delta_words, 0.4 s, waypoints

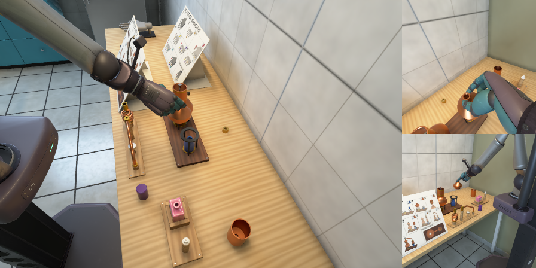R -33 456 525, 47 72 51, 74 -1 -67, 7, tips 15 32 124, 16 62 125, 7 45 63, -10 42 56, -22 41 51. Base. Camera 724, 6 75 66, 100 -8 0

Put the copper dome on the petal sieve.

R left 31 up 49 away 85 tipnear 2 tipleft 2 close 7t502517494i503484494m500500500r500500500l500500500 B500500500
